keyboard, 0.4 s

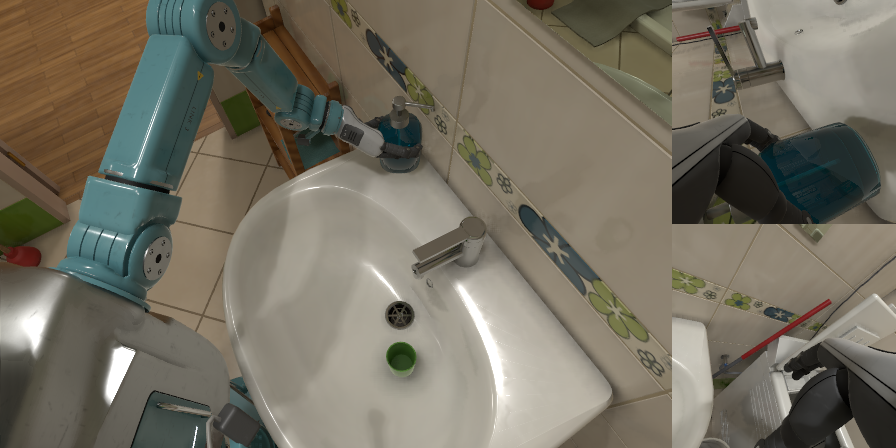R -30 468 -74, 0 100 0, 96 0 -29, 96, tips 15 -12 123, 21 106 124, 4 106 125. L 26 757 594, 69 53 50, -58 0 81, 93, tips 15 5 125, 21 -103 125, 4 -102 125. Camera 1712, -12 88 46, 99 13 0

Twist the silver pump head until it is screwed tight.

L> d8 w4 q3 x15 thumb 0 -1 0 index 0 2 0 middle 0 2 0
